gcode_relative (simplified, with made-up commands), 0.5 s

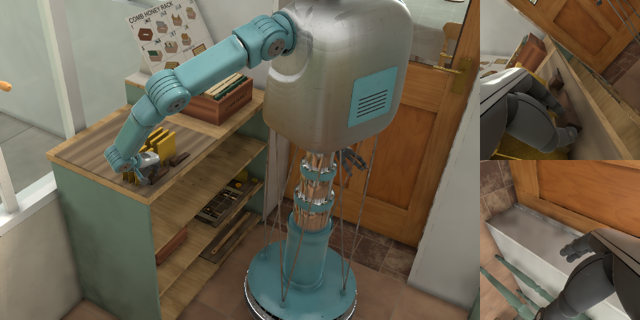R 60 -292 655, -85 -6 -52, 23 -93 -27, 96, tips 15 -12 123, 21 106 124, 4 106 125. L 254 513 833, 22 -12 -97, -40 90 -20, 9, tips 16 -30 124, 15 -64 125, 6 -44 66. Base. Camera -937 1025 1822, 66 -48 -58, -57 -82 3

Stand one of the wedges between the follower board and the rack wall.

T2 G91 G1 X0.3 Y0.0 Z14.9 A0.0 B0.0 C0.0 S0.0
T2 M100 (middle) 0.1 -1.1 -3.0
